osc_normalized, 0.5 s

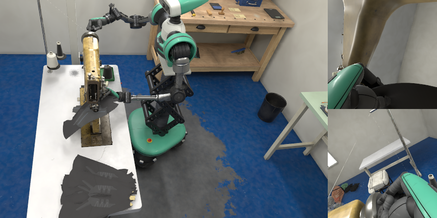R 535 -55 416, 35 86 -38, 93 -37 1, 0, tips 21 44 80, 16 56 127, 6 44 75, -10 40 66, -22 39 59. L 525 324 200, 79 60 -9, -32 28 -91, 0, tips 16 -38 126, 23 -51 126, 4 -53 127, -12 -48 122, -28 -49 109. Base. Camera 574 1514 1367, -27 -66 -71, -96 21 16

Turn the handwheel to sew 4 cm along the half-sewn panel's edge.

[0.075, -0.056, -0.454, 0.014, -0.006, -0.013, 1.00, 0.000, 0.000, 0.000, 0.002, -0.026, -0.006, 0.000, 0.000, 0.000, 0.000, 0.000, 0.000, 0.000, 0.000, 0.000, 0.004, -0.001, 0.000, 0.000, 0.000, 0.000, 1.00, 0.000, 0.000, 0.000, 0.000, 0.000, 0.000, 0.000, 0.000, 0.000, 0.000, 0.000, 0.000, 0.000, 0.000, 0.000, -0.002, -0.002, -0.001]
